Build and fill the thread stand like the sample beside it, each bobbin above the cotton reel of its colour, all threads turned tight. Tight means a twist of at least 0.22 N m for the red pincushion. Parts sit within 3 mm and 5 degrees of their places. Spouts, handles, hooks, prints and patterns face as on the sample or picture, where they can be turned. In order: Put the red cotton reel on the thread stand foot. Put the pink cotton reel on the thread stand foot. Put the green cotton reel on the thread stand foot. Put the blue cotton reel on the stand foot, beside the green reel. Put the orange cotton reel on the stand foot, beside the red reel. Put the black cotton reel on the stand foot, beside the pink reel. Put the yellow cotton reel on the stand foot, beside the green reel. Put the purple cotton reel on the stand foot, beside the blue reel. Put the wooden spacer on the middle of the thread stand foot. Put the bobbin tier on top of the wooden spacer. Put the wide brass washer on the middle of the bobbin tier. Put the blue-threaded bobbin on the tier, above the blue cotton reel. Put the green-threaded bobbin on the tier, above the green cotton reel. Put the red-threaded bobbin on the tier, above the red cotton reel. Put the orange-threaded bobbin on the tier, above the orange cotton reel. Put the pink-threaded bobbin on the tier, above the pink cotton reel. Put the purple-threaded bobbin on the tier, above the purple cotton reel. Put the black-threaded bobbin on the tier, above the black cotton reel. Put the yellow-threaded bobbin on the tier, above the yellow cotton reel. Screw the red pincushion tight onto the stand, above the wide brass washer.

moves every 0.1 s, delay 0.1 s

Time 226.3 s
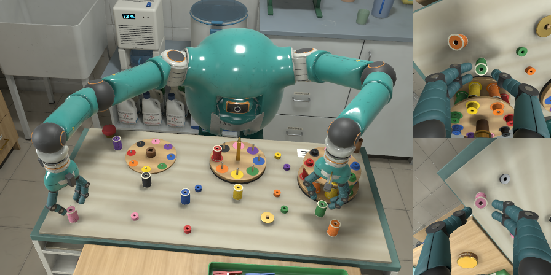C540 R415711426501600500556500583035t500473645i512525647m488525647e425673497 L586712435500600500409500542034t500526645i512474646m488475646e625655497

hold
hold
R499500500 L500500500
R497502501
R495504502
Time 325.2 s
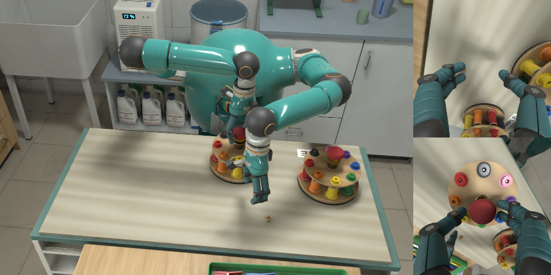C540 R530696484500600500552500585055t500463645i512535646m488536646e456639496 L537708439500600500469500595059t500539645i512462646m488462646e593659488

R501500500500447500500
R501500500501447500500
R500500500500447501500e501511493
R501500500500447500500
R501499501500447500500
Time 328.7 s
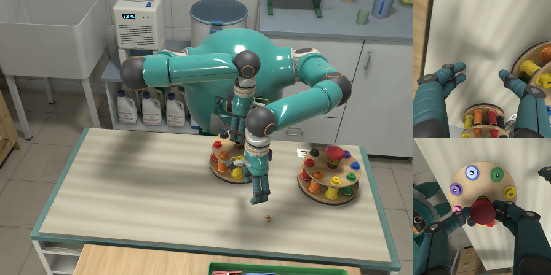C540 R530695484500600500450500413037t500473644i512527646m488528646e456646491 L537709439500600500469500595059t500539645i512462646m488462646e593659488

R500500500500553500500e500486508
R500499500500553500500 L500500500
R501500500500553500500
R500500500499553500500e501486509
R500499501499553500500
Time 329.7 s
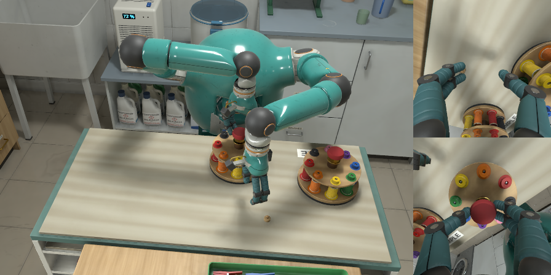C540 R530695484500600500442500581037t500473645i512527646m488528646e457636498 L537709439500600500469500595059t500539645i512462646m488462646e593659488

R501500500500553499500e499502499
R501500501499553500500e499500500
R501499501499553500500e500499501
R501500500499553500500e500502499
R501500500499553500500
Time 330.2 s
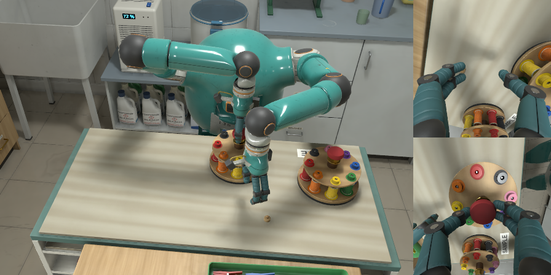C540 R529695484500600500538500593037t500473645i512527646m488527646e456637497 L537709439500600500469500595059t500539645i512462646m488462646e593659488

R501500500499553500500
R501500500499553500500t500518495i500486497m500485496
R501500500499553500500t500506499i500495499m500495499
R501500500500549500500t500499500i500501500m500501500
R500500499500530500500t500499499i500502500m500502500
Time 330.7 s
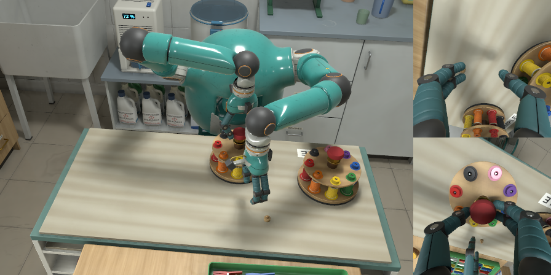C540 R529695484500600500598500519039t500471645i512527646m488528646e457631502 L537708439500600500469500595059t500539645i512462646m488462646e593659488

R500500499500511500500t500498499i500504500m500504500
Rt500497500i500504500m500504500
Rt500493500i500508500m500507500
Ri500506500
hold
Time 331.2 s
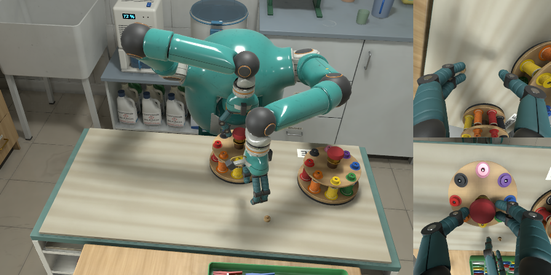C540 R529695484500600500600500501051t500465645i512534646m488534646e457631502 L537709439500600500469500595059t500539645i512462646m488462646e593659488

R500500500500495500500
R500500500500475500500t500499500
R500500500500456500500t500500501
R500500499500448500500e498511491
R500500499500447500500
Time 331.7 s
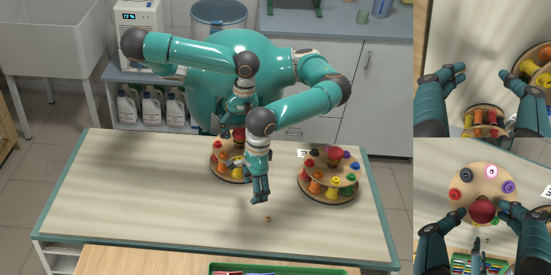C540 R529695484500600500589500545056t500462645i512536646m488536646e456634499 L537709439500600500469500595059t500539645i512462646m488462646e593659488

R501500499500447500500
R501501500500447500500
R501500500500447500500
R500500500500447501500e501510493
R501500500500446501500
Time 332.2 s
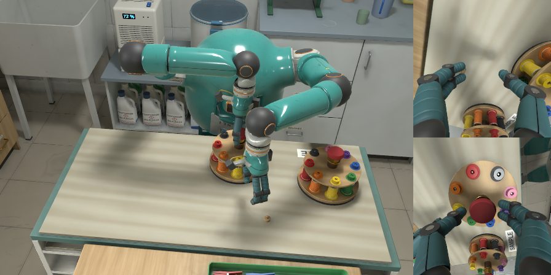C540 R530695484500600500510500599056t500463646i512536646m488536646e456642494 L537709439500600500469500595059t500539645i512462646m488462646e593659488

R501500500500446500500
R501500500501447500500
R501500501501447500500
R501500501500447500500e501511494
R500500501500447500500
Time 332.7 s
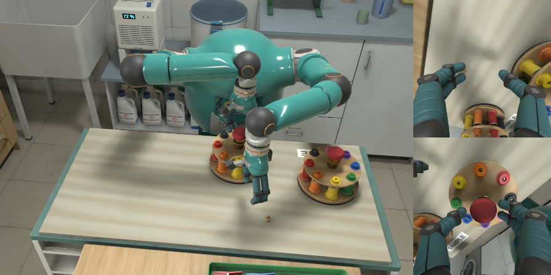C540 R530695484500600500421500562056t500463646i512536646m488536646e457649490 L537709439500600500469500595059t500539645i512462646m488462646e593659488

R500500500500447500500
R500500500500447500500
R500500501500447500500e502510495
R500500501500446500500
R499500501500446500500e501500500
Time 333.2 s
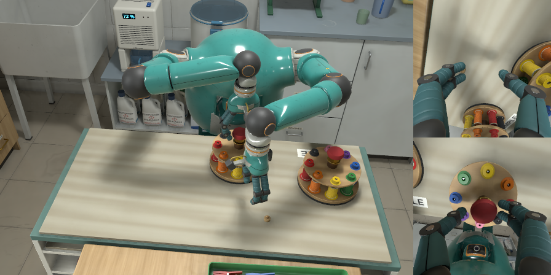C540 R530695484500600500406500466056t500463646i512536646m488536646e458655486 L537708439500600500469500595059t500539645i512462646m488462646e593659488

R499500500500447500500
R499499500500447500500e499496502
R500500500500447501500
R500499501500447500500e500498501
R499501500501447500500e500498501
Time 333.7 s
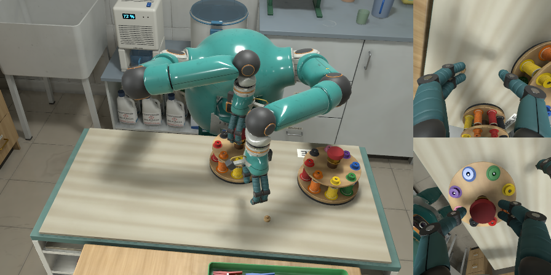C540 R530695485500600500478500402056t500463646i512536646m488536646e457655487 L537708439500600500469500595059t500539645i512462646m488462646e593659488

R499500500500446500500e499500500
R499500500500446500500t500505500i500495501m500495500e500500500
R499500500500447500500t500512500i500488501m500488500
R500500499500452500500t500512500m500488500e502509496
R500500499500471501500t500502500i500499500m500499500
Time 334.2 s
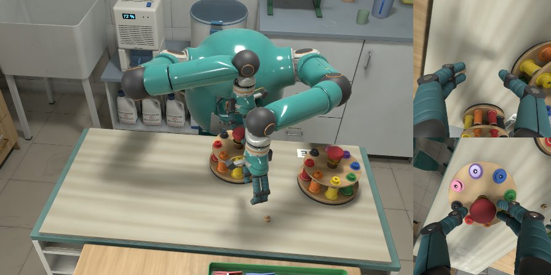C540 R529695484500600500570500429043t500470646i512529647m488530647e457657486 L537709439500600500469500595059t500539645i512462646m488462646e593659488

R500500500500490500500t500508497i500496498m500495498
Rt500518494i500488496m500488497
R500500500500500500500t500525490i500482494m500482494
R500499500500505500500t500524491m500482495
R501499500500525500500t500525491i500481495m500481495
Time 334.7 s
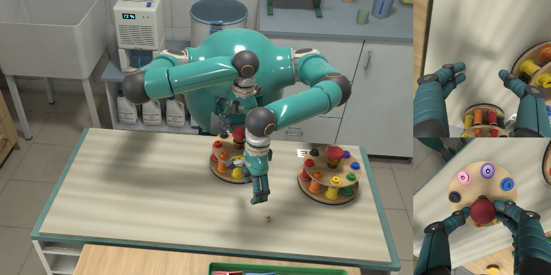C540 R529695484500600500581500441038t500472645i512527646m488528646e457657486 L537709439500600500469500595059t500539645i512462646m488462646e593659488

R501499500500544500500e499488505
R501498500500552500500i500482495
R501498500500553500500e498485507
R501499500500553500500
R501499500500554500500
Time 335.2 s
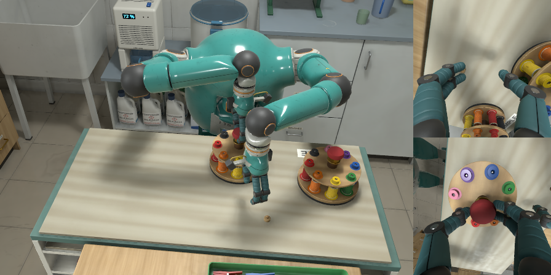C540 R530695484500600500509500400038t500472645i512527646m488528646e456651489 L537709439500600500469500595059t500539645i512462646m488462646e593659488

R501499500500553500500e499485508
R501499500500553500500
R501499500500554500500
R501499500500553500500
R501499500500553500500e500485509
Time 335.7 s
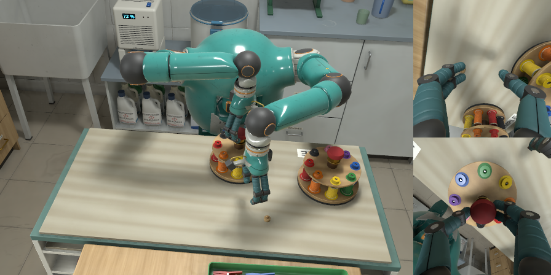C540 R530696484500600500421500439037t500473645i512527646m488528646e456644492 L537709439500600500469500595059t500539645i512462646m488462646e593659488

R500499500499553500500
R500499500499553500500
R500499500500553499500
R500499500500554499500e501486510
R500499500499554500500e501492505
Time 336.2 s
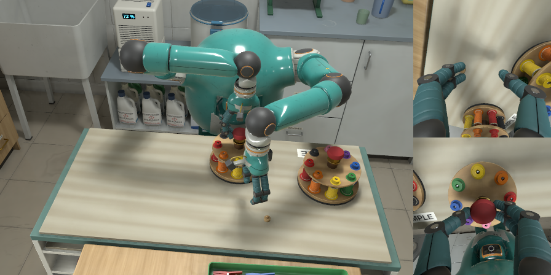C540 R530696484500600500406500534037t500473645i512527646m488528646e456637497 L537709439500600500469500595059t500539645i512462646m488462646e593659488

R501499500499553500500e500499501
R500499500500553500500e501500500
R500499500500554500500e500499501
R501499500499554500500e499500500
R501499500499553500500e499502499
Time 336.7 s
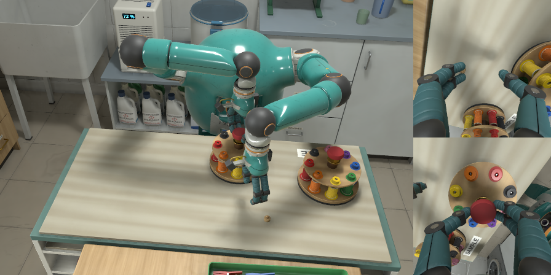C540 R529696484500600500479500598037t500473645i512527646m488528646e456636497 L537709439500600500469500595059t500539645i512462646m488462646e593659488

R501499500499553500500
R501499500499553500500e499500500
R501499500499554500500
R500499500499554500500
R501499500499554500500t500517495i500487497m500486497
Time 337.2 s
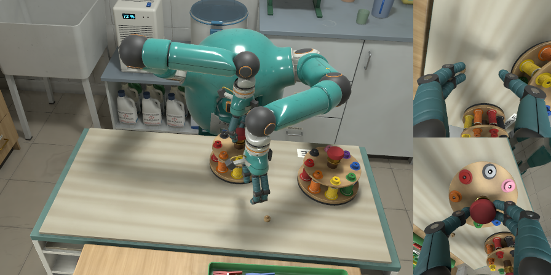C540 R529696484500600500571500570037t500473645i512527646m488528646e457635499 L537708439500600500469500595059t500539645i512462646m488462646e593659488

R501499500499553500500t500505499i500496499m500496499
R501499500499548500500t500499500i500501500m500501500
R500499500499529500500t500498500i500502500m500502500
R500499500500510500500t500498499i500504500m500503500
Rt500497499i500505500m500505500
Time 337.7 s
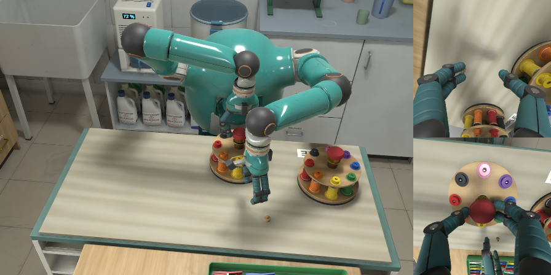C540 R529695484500600500600500502043t500469646i512529646m488529646e457630502 L537709439500600500469500595059t500539645i512462646m488462646e593659488

Rt500493500i500508500m500507500
Ri500506500
Rt500496500
R500501499500493500500t500499500
R500501499500473500500
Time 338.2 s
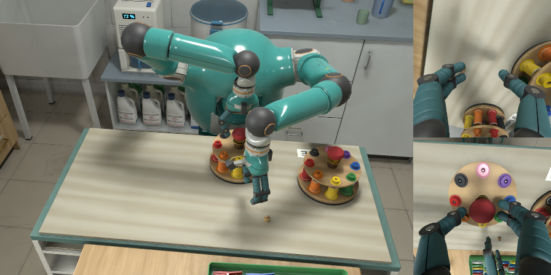C540 R529695484500600500600500503057t500462645i512536646m488536646e457631502 L537709439500600500469500595059t500539645i512462646m488462646e593659488

R500500499500455500500
R500500499500448500500
R500500500500447500500
R500500500500447501500e499511492
R501500500500447501500
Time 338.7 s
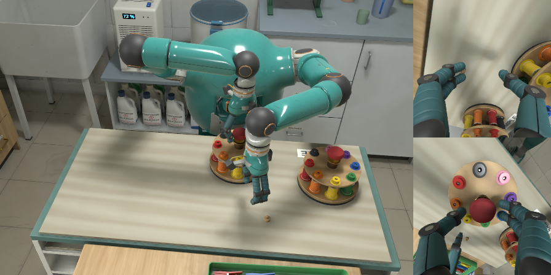C540 R529695484500600500563500578057t500462645i512536646m488536646e456638497 L537709439500600500469500595059t500539645i512462646m488462646e593659488

R502500500501447500500
R501500499501447500500
R500500500500446500500e500511493
R501500501500446500500
R501500501500447500500
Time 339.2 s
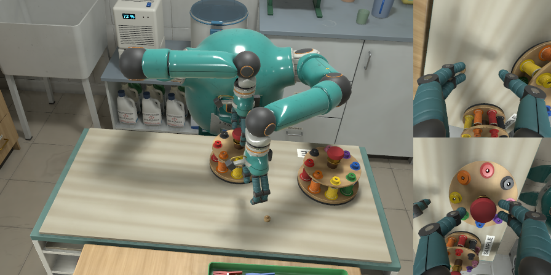C540 R530695484500600500458500591057t500462645i512536646m488536646e456645492 L537708439500600500469500595059t500539645i512462646m488462646e593659488

R501500500500447500500
R500500500500447500500
R500500501500447500500e501510495
R500500501500446500500
R500500501500447500500
